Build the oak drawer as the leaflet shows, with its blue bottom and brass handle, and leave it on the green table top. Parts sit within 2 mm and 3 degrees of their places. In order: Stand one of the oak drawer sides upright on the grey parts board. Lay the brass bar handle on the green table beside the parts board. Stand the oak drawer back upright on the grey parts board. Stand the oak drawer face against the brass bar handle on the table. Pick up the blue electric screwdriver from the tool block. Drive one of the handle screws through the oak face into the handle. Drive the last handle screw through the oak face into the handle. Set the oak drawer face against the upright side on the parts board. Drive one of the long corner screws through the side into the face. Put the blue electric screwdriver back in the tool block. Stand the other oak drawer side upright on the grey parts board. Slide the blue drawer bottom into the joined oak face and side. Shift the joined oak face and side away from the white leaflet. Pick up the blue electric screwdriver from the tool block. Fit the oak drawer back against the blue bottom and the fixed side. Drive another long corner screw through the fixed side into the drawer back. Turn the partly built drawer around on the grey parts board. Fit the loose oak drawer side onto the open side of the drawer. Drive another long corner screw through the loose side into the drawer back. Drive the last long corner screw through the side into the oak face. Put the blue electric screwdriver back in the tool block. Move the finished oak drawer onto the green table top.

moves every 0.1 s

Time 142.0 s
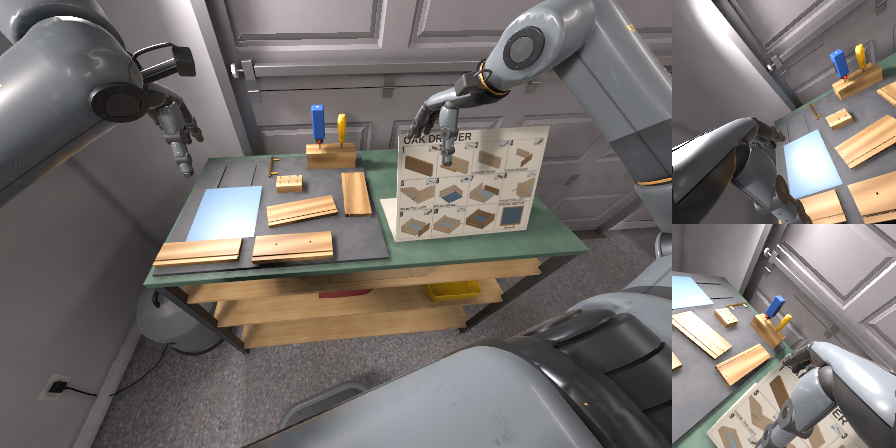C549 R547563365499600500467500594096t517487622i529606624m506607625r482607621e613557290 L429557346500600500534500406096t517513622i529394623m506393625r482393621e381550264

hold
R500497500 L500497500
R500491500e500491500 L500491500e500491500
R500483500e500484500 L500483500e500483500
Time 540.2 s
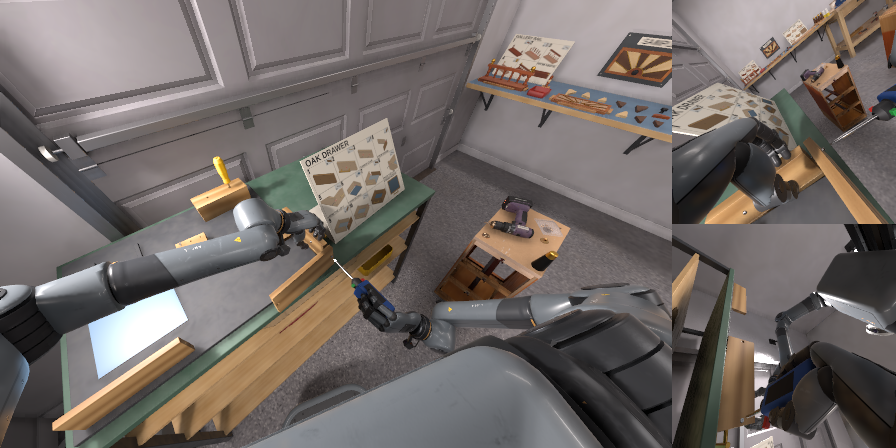C548 R519649318435492576442440445036t515520623i526570625m506575625r486568622e605589285 L477636356511599508429513431031t517476623i526429625m506429624r485430621e393574275

hold
Li500502500m500498503
hold
Li500503500m500498503
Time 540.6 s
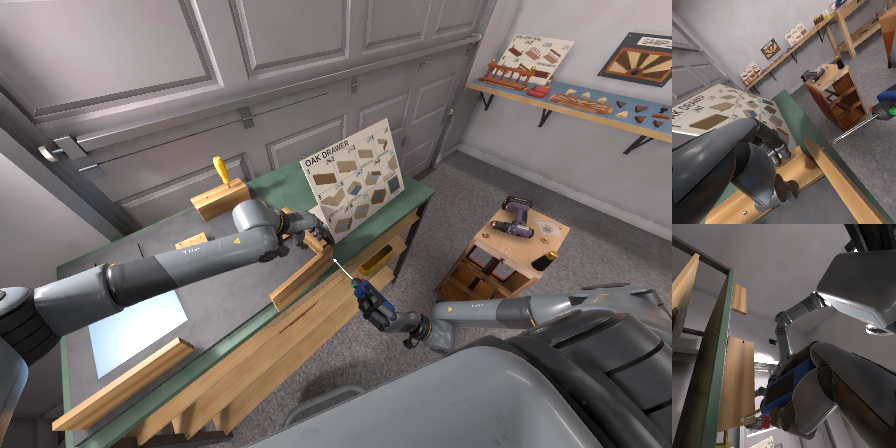C548 R519649318435492576442440445036t515520623i526570625m506575625r486568622e605589285 L477636356511599509429514431031t517476623i526429625m506429624r485430621e393575274

hold
hold
Lm500498503
Li500503500
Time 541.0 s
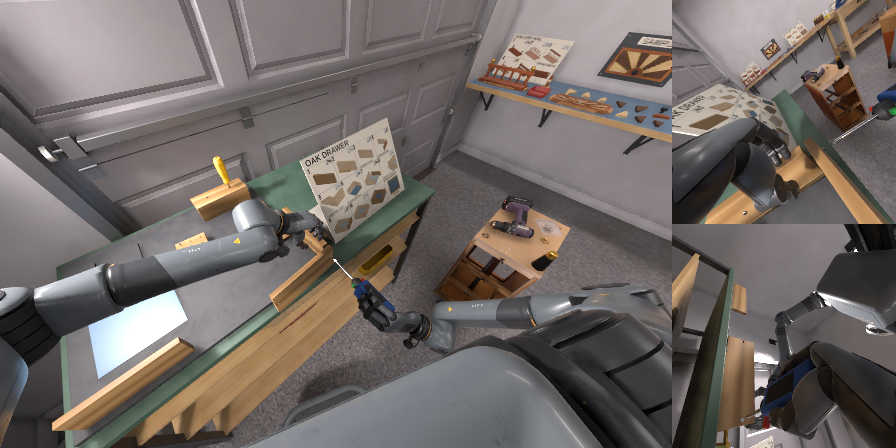C548 R519649318435492576442440445036t515520623i526570625m506575625r486568622e605589285 L477636356511599509429514431030t517476623i526429625m506429624r485430621e393575274

hold
R498500505 L496526496i500504500m500499503
R497501507 L496527496
R497501507 L496528495
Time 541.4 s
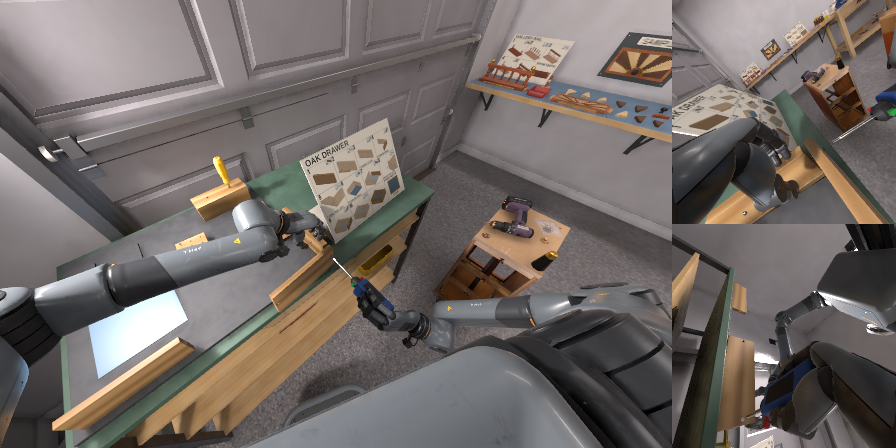C548 R518649319435492576442440445036t515520623i526570625m506575625r486568622e605589286 L477636356511599509429515431030t517476623i526429624m506430624r485430621e393575274

R497501507 Lm500498504
R497501506
R497501505
R497501505
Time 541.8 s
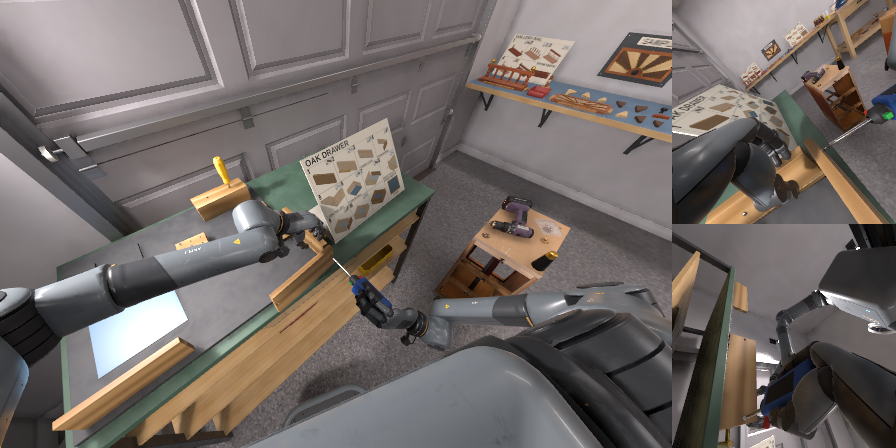C548 R517649320435492576442440445036t515520623i526570625m506575625r486568622e604590286 L477636356511599510429515432029t517476623i526430625m506430624r485430621e393575274

R498500505
R498500505
hold
Li500504501m500497504
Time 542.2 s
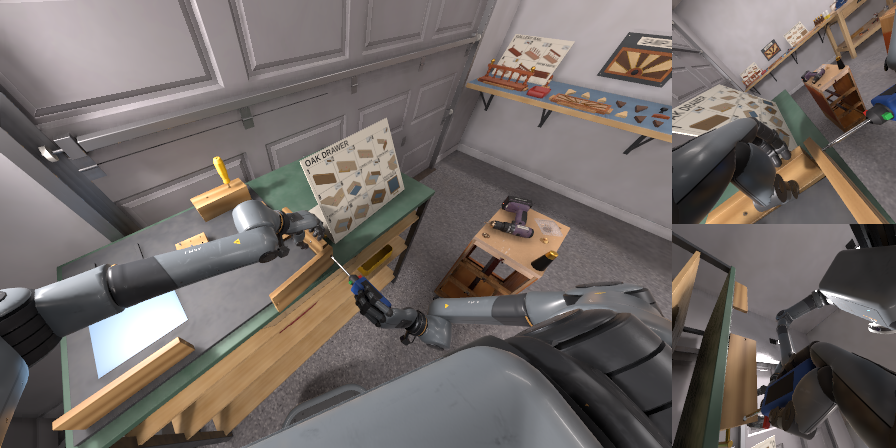C548 R517649321435492576442440445036t515520623i526570625m506575624r486568622e604590286 L477636356511599510429515431029t517476623i526430625m506430624r485430621e393575274

hold
Li500504500
hold
R497500506 Lm500497503
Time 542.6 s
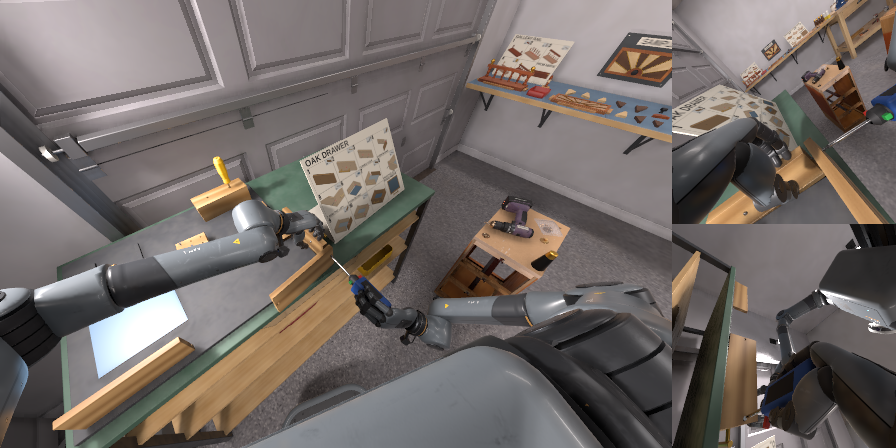C548 R517649321435492576442440445036t515520623i526570625m506575624r486568622e604590287 L477636356511599510429515431029t517476623i526430625m506430625r485430621e393575274

hold
Li500504499
hold
hold
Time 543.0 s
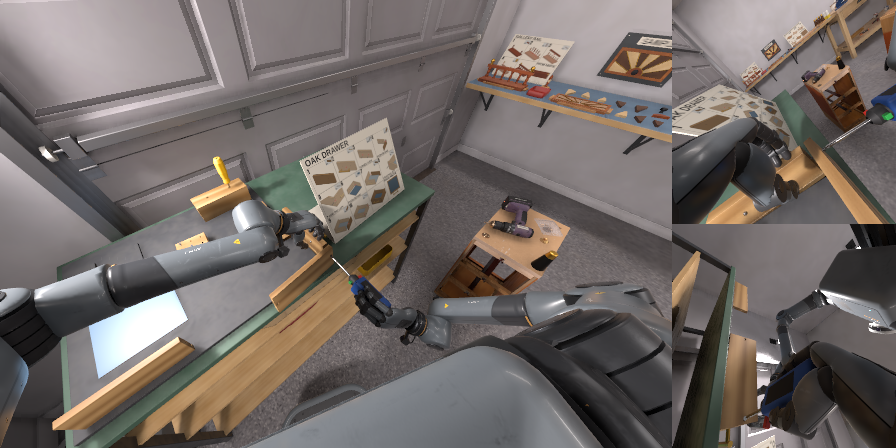C548 R516649321435492576442440445036t515520623i526570625m506575624r486568622e604590287 L477636356511599510429515431029t517476623i526430625m506430625r485430621e392575274

hold
Lm500496503
R497500506499500501500 Li500504499
hold
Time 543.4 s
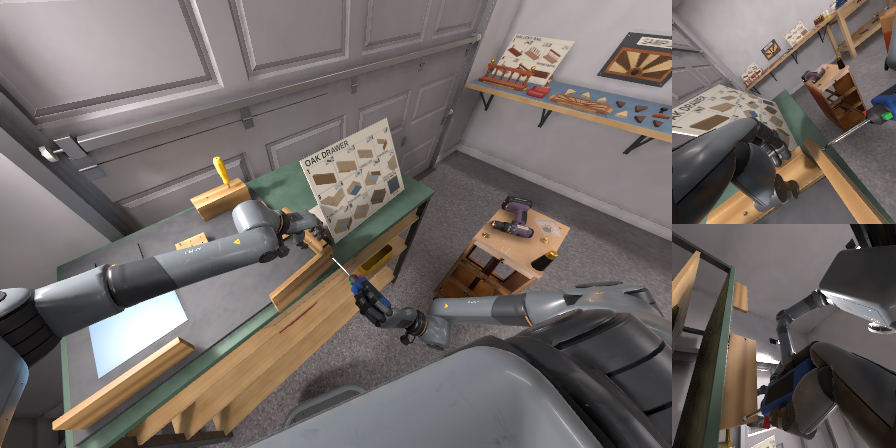C548 R517649321435492576442440445036t515520623i526570625m506575624r486568622e604590287 L477636356511599510429515431030t517476623i526430625m506430624r485430621e392575274

hold
hold
hold
hold
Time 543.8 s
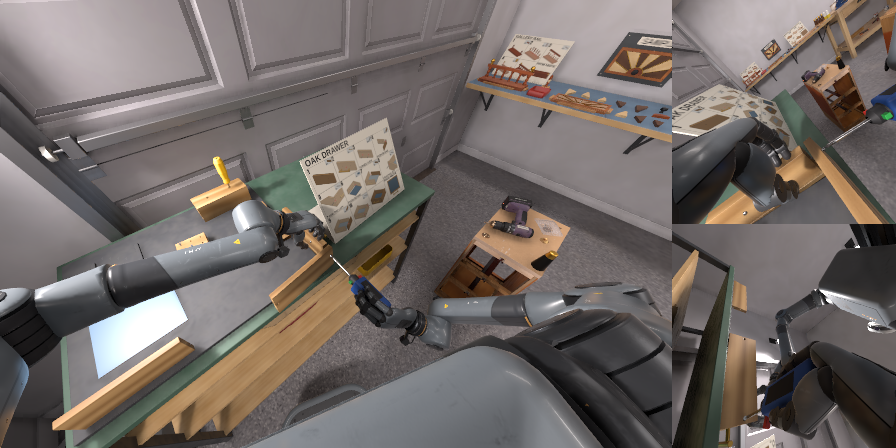C548 R517649321435492576443439445036t515520623i526570625m506575624r486568622e604590287 L477636356511599510429515431030t517476623i526430624m506430624r485430621e392575274

hold
hold
hold
hold
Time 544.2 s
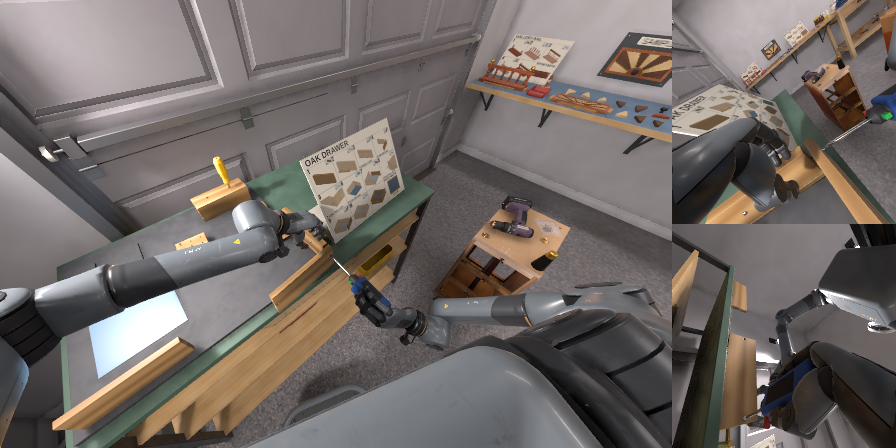C548 R517649321435492576443439445036t515520623i526570625m506575624r486568622e604590286 L477636356511599510429515431030t517476623i526429624m506430624r485430621e392575274

Li500505500m500496504
hold
hold
hold
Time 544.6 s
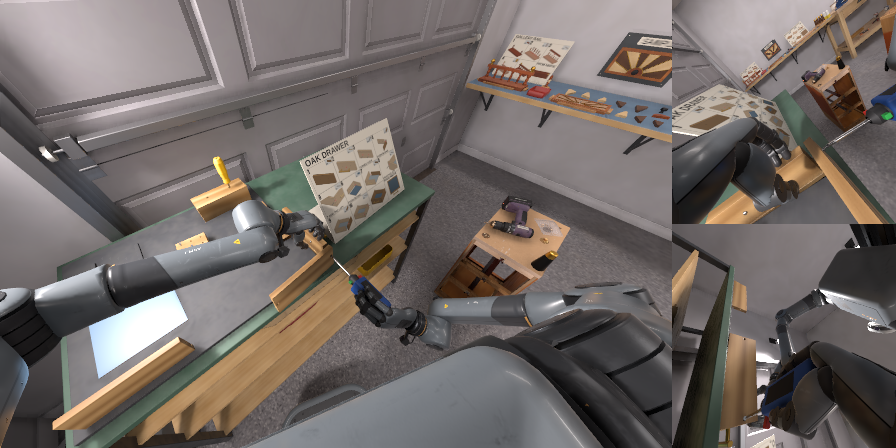C548 R517649321436492576443439445036t515520623i526570625m506575624r486568622e604590287 L477636356511599510429515431030t517476623i526429625m506430624r485430621e392575274

Rt508544482
Li499506500
hold
hold
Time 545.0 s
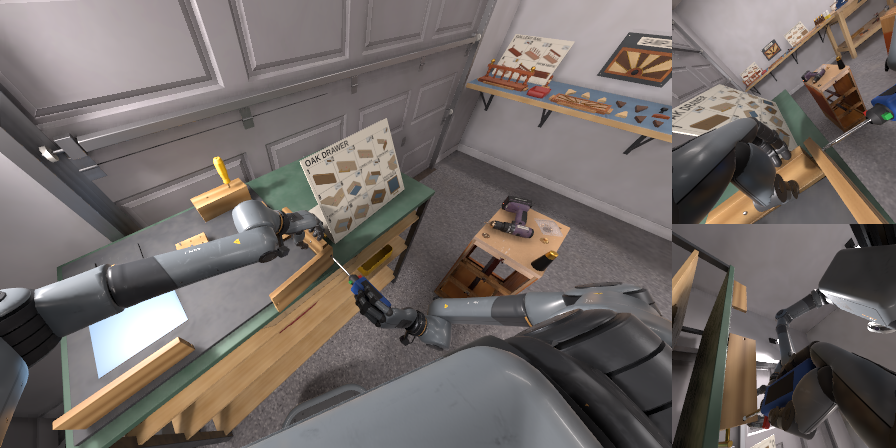C548 R517649321436492576443439445036t515520623i526570625m506575624r486567622e604590287 L477636356511599510429515431030t517476623i526430625m506430625r485430621e392575274

Li499506499
hold
hold
hold
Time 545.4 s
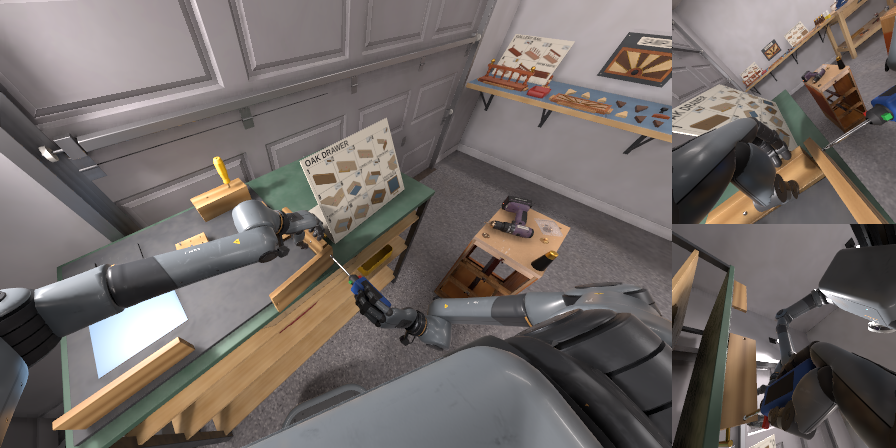C548 R517649321436492576442439445036t516520623i526570625m506575624r486567621e604590286 L477636356511599510429515431029t517476623i526430625m506430625r485430621e392575274

R496500506
Li500505498
hold
hold
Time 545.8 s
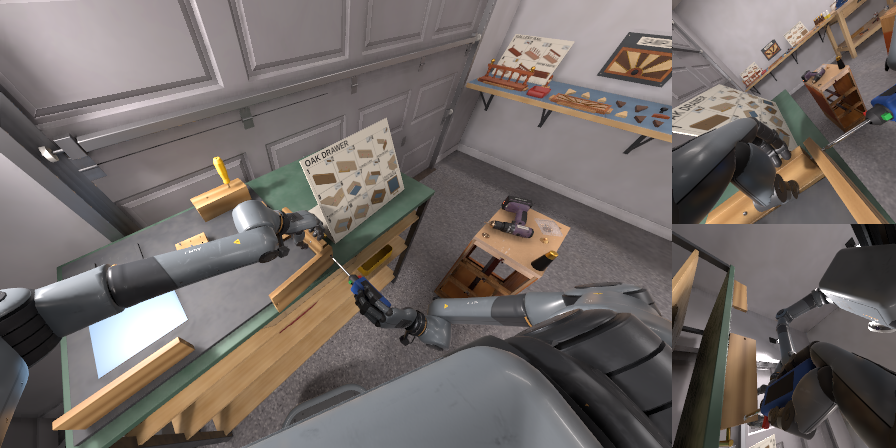C548 R516649321436492576442439445036t516520623i526570625m506575624r486567621e604590286 L477636356511599510429515431029t517476623i526430624m506430624r485430621e392575274

Lm500495504
hold
Lm500494504
Li499505500
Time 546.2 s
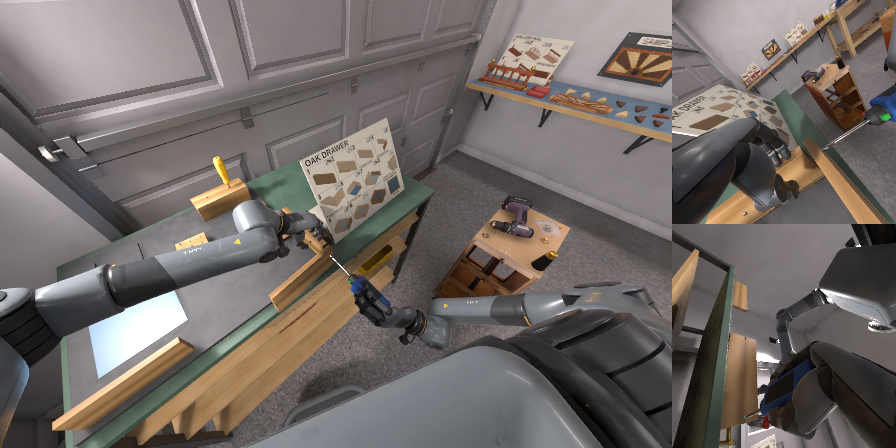C548 R516649321436492576442439445036t516520623i526570625m506575624r486567621e604590286 L477636356511599510429515431029t517476623i526430624m506430624r485430621e393575274

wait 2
Li499506500
R497500506
R496500507 Lm500495505
hold
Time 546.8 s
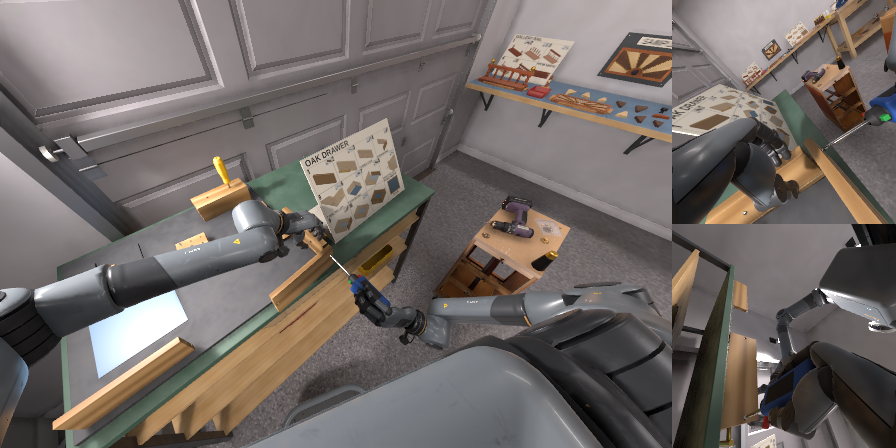C548 R516649321436492576442439445036t516520623i526570625m506575624r486567621e604591287 L477636356511599509429515431030t517476623i526430625m506430624r485430621e392575274

Lm500495504
hold
hold
R495500507 Li499506499
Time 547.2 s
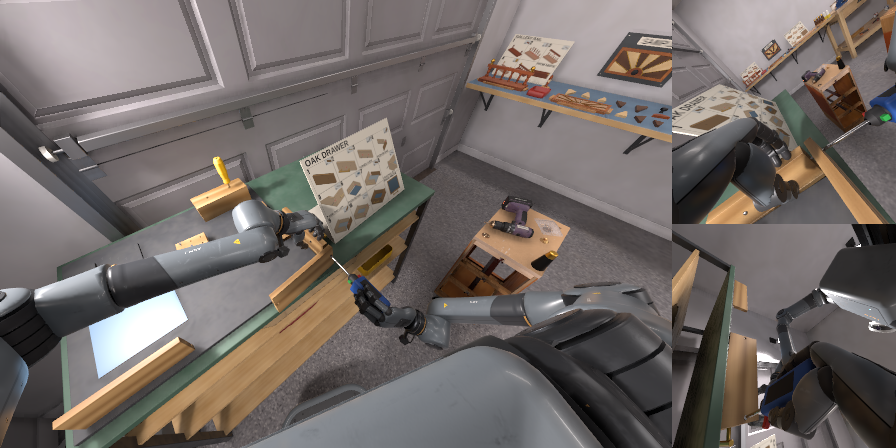C548 R516649321436492576442439445036t516520623i526570625m506575624r486567621e604591287 L477636356511599510429515431030t517476623i526430625m506430625r485430621e392575274

hold
hold
R496499508 Lm500494504
hold
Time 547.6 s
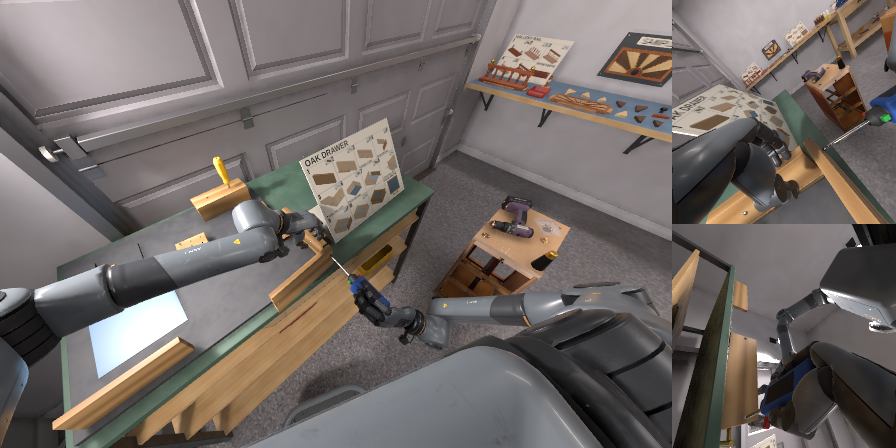C548 R516649321436492576442440445036t515520623i526570625m506575624r486567621e604591287 L477636356511599510429515431030t517476623i526430625m506430625r485430621e392575274

R495499508
hold
R495500509
hold
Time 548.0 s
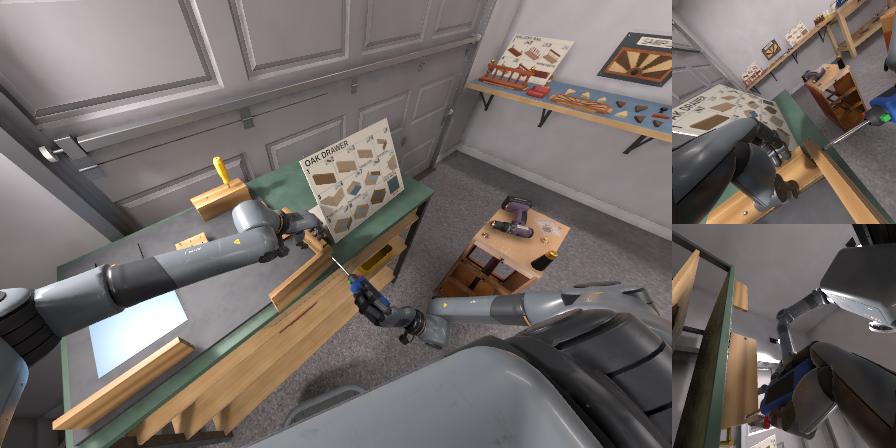C548 R516649322436492576442440445036t515520623i526570625m506575624r486567621e603591287 L477636356511599510429515431030t517476623i526430625m506430625r485430621e392575275

hold
R494499509
hold
Li499507498
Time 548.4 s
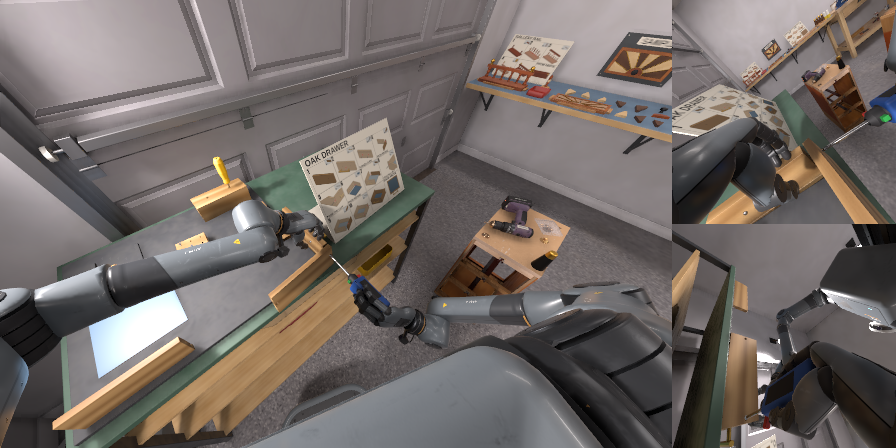C548 R516649322435492576442440445036t515520623i526570625m506575624r486567621e603591287 L477636356511599510429515431030t517476623i526430625m506430625r485430621e392575275

hold
hold
Lm500494504
hold
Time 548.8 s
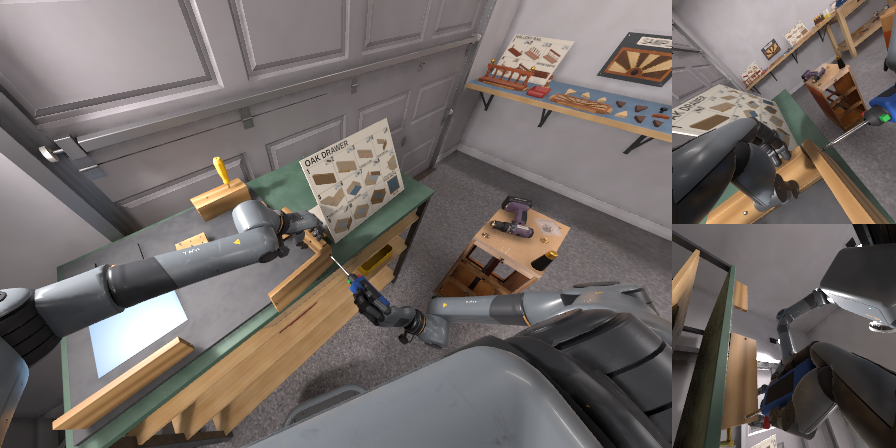C548 R516649322436492576442440445036t515520623i526570625m506575624r486567621e603591287 L477636356511599510429515431029t517476623i526431624m506430624r485430621e392575275

Li500505500
hold
Li500504500
hold
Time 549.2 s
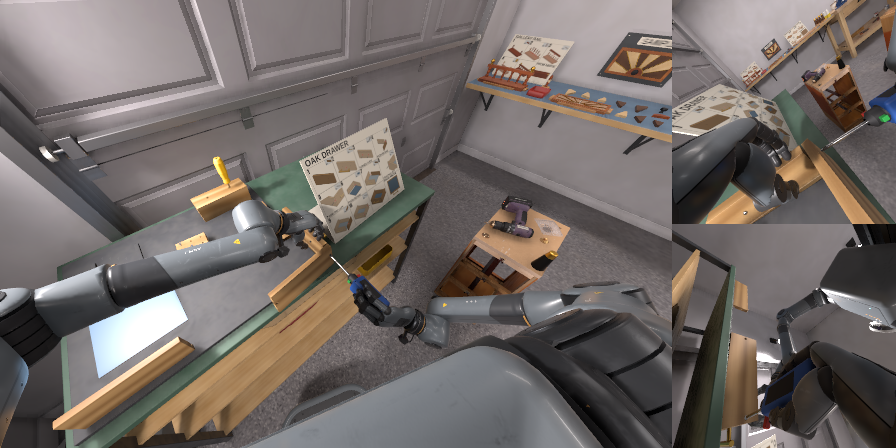C548 R516649322436492576442440445036t515520623i526570625m506575624r486567621e603591287 L477636356511599510429515431029t517476623i526431625m506429625r485430621e392575275

R495499509
hold
hold
Li500503500
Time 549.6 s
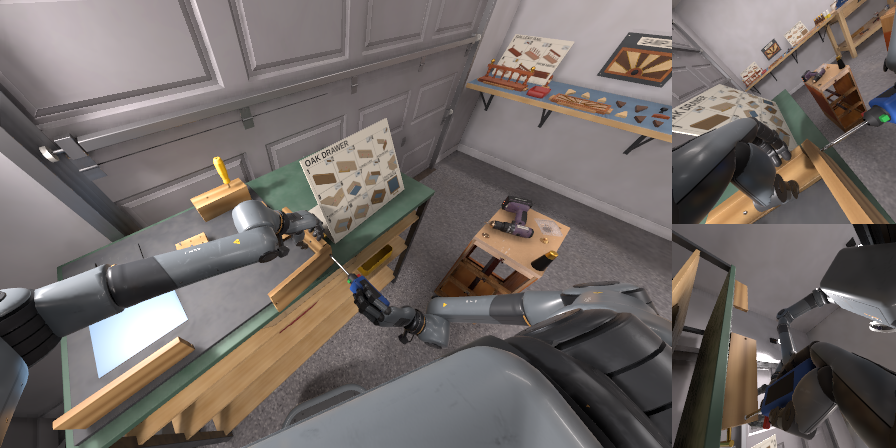C548 R516649322436492576442440445036t515520623i526570625m506575624r486567621e603591287 L477636356511599510429515431029t517476623i526431625m506429625r485430621e392575275

R494500509
hold
R495499509
R495499509499500501500
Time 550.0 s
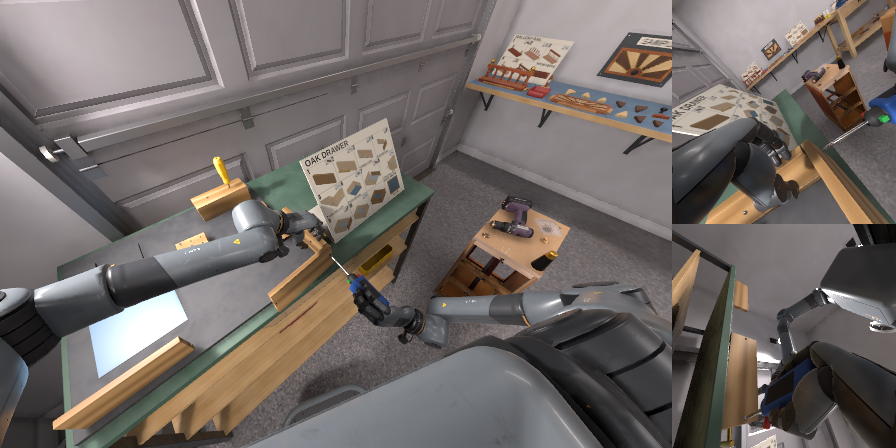C548 R515649322436492576442440445036t515520623i526570625m506575624r486567622e603591287 L477636356511599510429515431030t517476623i526431625m506429625r485430621e392575275

hold
hold
L495529495i500503499m500496503
hold
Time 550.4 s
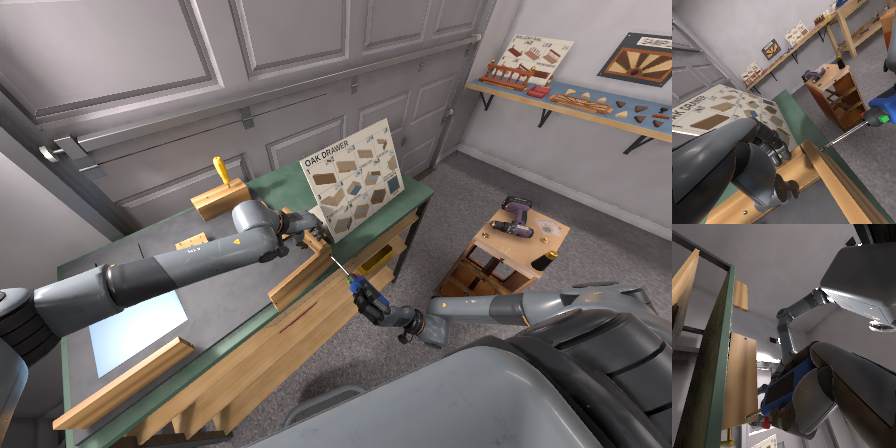C548 R515649322436493576442439445036t515520623i526570625m506575624r486567622e603591287 L477636356511599510429515431030t517476623i526430625m506429625r485430621e392575274

Li500503500
hold
R495499509 Lm500497504
hold
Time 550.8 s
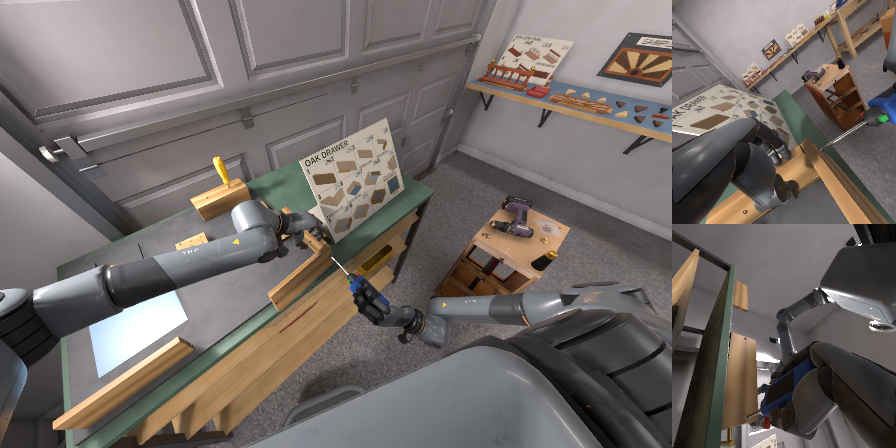C548 R515649322436493576442439445036t515520623i526570625m506575624r486567622e603591287 L476636356511599510429515431030t517476623i526430625m506428624r485430621e392575274

Lm500498504
hold
hold
R494500510
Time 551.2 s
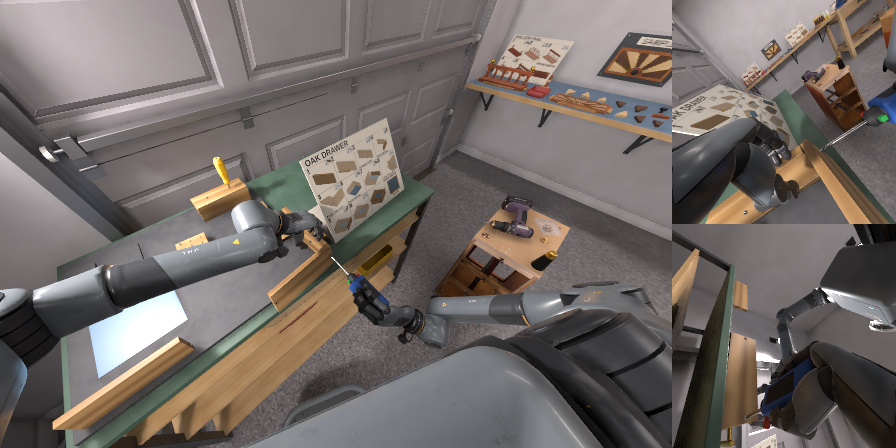C548 R515649322436493576442439445036t515520623i526570625m506575624r486567622e603591287 L476636356511599510429515431030t517476623i526430625m506429625r485430621e392575274

Lm500498503
R495499509 Lm500499503
hold
Li500502500
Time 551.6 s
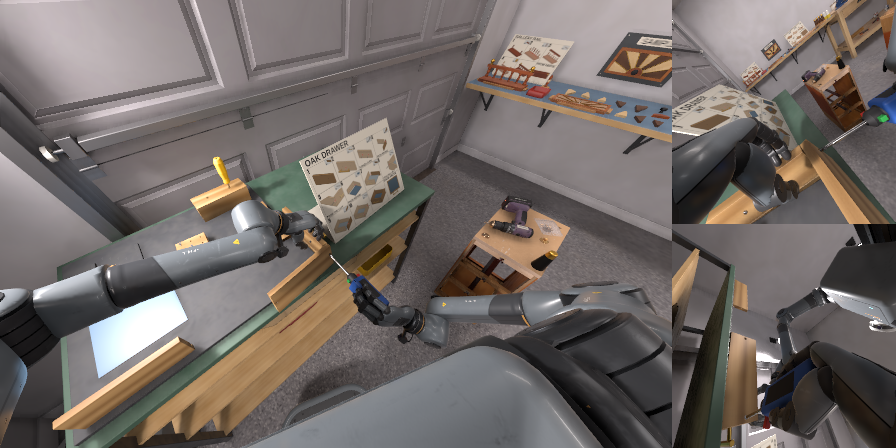C548 R515649322436493576442439445036t515520623i526570625m506575624r486568622e603591287 L476636356511599510429515431030t517476623i526430625m506429625r485430621e392575274

hold
hold
Lm500500503
hold
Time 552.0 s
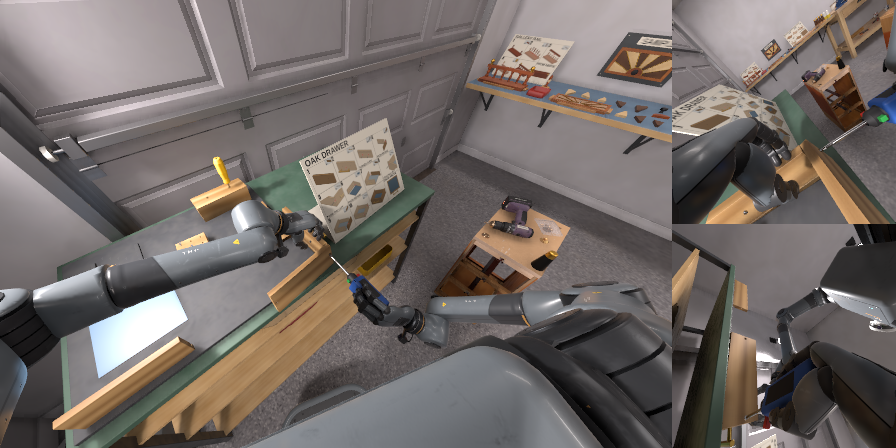C548 R515649322436493576442439445036t515520623i526570625m506575624r486568622e603591287 L476636356511599510429515431030t517476623i526430625m506429625r485430621e392575274

hold
R494499510
hold
R495499509
